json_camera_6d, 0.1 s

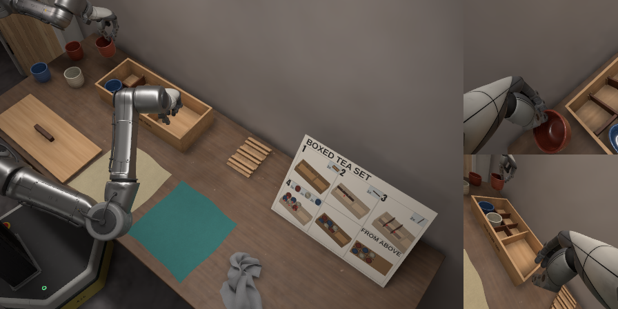R -204 -124 1393, 2 57 82, 23 -81 55, 21, tips 16 32 134, 25 69 135, 7 69 135, -11 43 71. L -476 -458 1673, -3 60 80, -73 53 -43, 0, tips 18 -45 134, 25 -59 135, 7 -58 134, -11 -47 60. Base. Camera 1300, -2 -56 -83
{"right": {"position": [-0.204, -0.124, 1.393], "rotation": [-0.973, -0.179, 0.144, 0.229, -0.805, 0.547], "gripper": 0.021, "thumb": [0.016, 0.032, 0.134], "index": [0.025, 0.069, 0.135], "middle": [0.007, 0.069, 0.135], "ring": [-0.011, 0.043, 0.071]}, "left": {"position": [-0.476, -0.458, 1.673], "rotation": [0.686, 0.596, -0.417, -0.727, 0.535, -0.431], "gripper": 0.000, "thumb": [0.018, -0.045, 0.134], "index": [0.025, -0.059, 0.135], "middle": [0.007, -0.058, 0.134], "ring": [-0.011, -0.047, 0.060]}, "base": [0.000, 0.000, 0.000]}

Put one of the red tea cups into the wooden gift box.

{"right": {"position": [-0.204, -0.123, 1.393], "rotation": [-0.973, -0.180, 0.144, 0.229, -0.806, 0.546], "gripper": 0.021, "thumb": [0.016, 0.032, 0.134], "index": [0.025, 0.069, 0.135], "middle": [0.007, 0.069, 0.135], "ring": [-0.011, 0.043, 0.071]}, "left": {"position": [-0.460, -0.440, 1.660], "rotation": [0.699, 0.586, -0.410, -0.714, 0.544, -0.440], "gripper": 0.000, "thumb": [0.017, -0.064, 0.126], "index": [0.023, -0.048, 0.130], "middle": [0.007, -0.050, 0.130], "ring": [-0.011, -0.046, 0.061]}, "base": [0.000, 0.000, 0.000]}
